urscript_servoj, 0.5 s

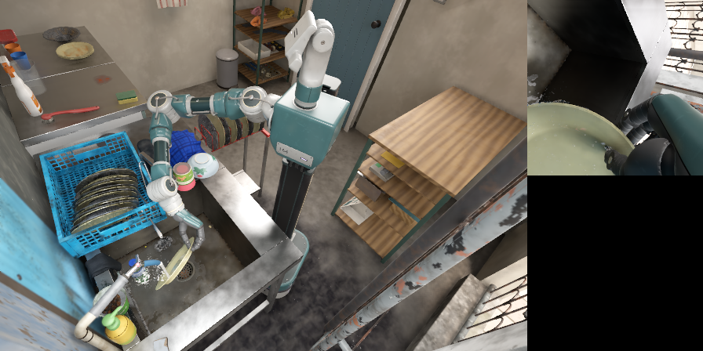R joints 54 70 -77 109 -72 45 47, 472 -170 360, 65 31 -69, -65 70 -30, 0, tips 16 50 121, 21 65 124, 4 60 124, -12 56 120, -28 62 109. Torso joints 733. Base. Camera 771 195 1251, -61 -26 -75, -48 87 9
servoj([0.9400, 1.2158, -1.3420, 1.9104, -1.2644, 0.7789, 0.8275])
rq_move(255)
set_thumb([0.016, 0.050, 0.121])
set_index([0.021, 0.065, 0.124])
set_middle([0.004, 0.060, 0.124])
set_ring([-0.012, 0.056, 0.120])
set_little([-0.028, 0.062, 0.109])
set_torso([0.733])
set_base([0.000, 0.000, 0.0000])

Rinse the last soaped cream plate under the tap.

servoj([0.7200, 1.4250, -1.2008, 1.9732, -0.5499, 0.6973, 0.4340])
set_thumb([0.016, 0.068, 0.111])
set_index([0.021, 0.050, 0.119])
set_middle([0.004, 0.054, 0.121])
set_base([0.000, 0.000, 0.0003])
